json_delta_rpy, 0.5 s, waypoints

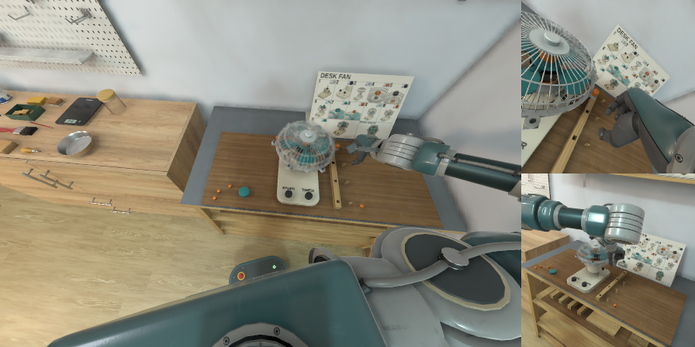R 394 -435 199, 6 -3 -100, 93 -35 7, 16, tips 15 25 124, 15 68 125, 6 44 74, -10 40 66, -22 39 60. Base. Head -14 60. Camera 115 -22 724, 48 -11 -87, -23 -97 0

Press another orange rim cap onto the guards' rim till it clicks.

{"arm": {"position": {"x": -129.4, "y": -45.9, "z": -122.4}, "rotation": {"roll": -0.3, "pitch": 0.3, "yaw": 0.5}, "thumb": {"thumb_x": 0.2, "thumb_y": -0.6, "thumb_z": -0.2}, "index": {"index_x": -0.7, "index_y": -0.9, "index_z": -0.1}, "middle": {"middle_x": -0.1, "middle_y": 0.2, "middle_z": 0.2}, "little": {"little_x": 0.2, "little_y": -0.1, "little_z": 0.0}}}
